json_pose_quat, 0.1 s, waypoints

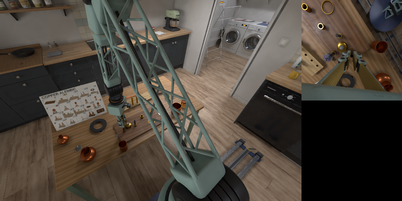R 651 30 118, 0 0 -100, -71 71 0, 11. Base. Camera 50 165 898, 61 -40 -68, -54 -84 0
{"arm": {"position": [0.651, 0.030, 0.118], "rotation": [0.001, -0.383, 0.924, 0.002], "gripper": 0.011}, "base": [0.000, 0.000, 0.000]}

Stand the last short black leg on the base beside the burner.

{"arm": {"position": [0.652, 0.030, 0.103], "gripper": 0.007}}
